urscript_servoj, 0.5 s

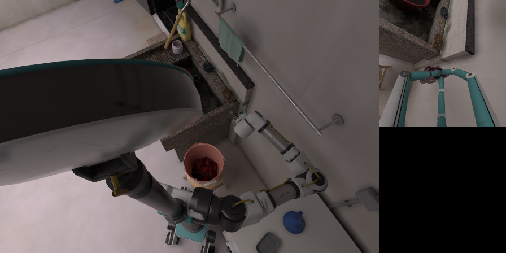R joints 68 56 -68 117 -136 73 -63, 625 -185 1018, 70 4 -72, 41 -84 35, 3, tips 0 -12 195, 7 -1 198, -5 -2 199. Torso joints 414. Base. Camera -56 -149 2230, 39 19 -90, 27 -96 -9
servoj([1.1882, 0.9835, -1.1866, 2.0460, -2.3809, 1.2693, -1.0911])
rq_move(251)
set_thumb([0.000, -0.012, 0.195])
set_index([0.007, -0.001, 0.198])
set_middle([-0.005, -0.002, 0.199])
set_torso([0.414])
set_base([0.000, 0.000, 0.0000])

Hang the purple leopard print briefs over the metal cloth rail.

servoj([1.1875, 0.9805, -1.1871, 2.0479, -2.3842, 1.2716, -1.0878])
rq_move(160)
set_thumb([0.000, 0.017, 0.182])
set_index([-0.042, -0.024, 0.166])
set_middle([0.044, -0.026, 0.165])
